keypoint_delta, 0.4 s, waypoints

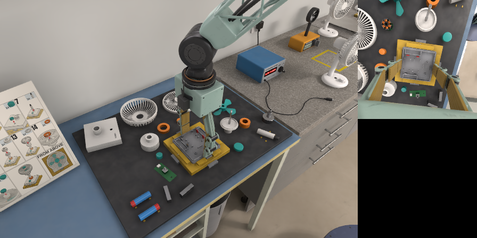R 46 632 559, 0 100 0, 58 0 -81, 110. Camera 689, -1 69 72, 100 2 0

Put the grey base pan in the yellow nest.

R500524500503499497497499504
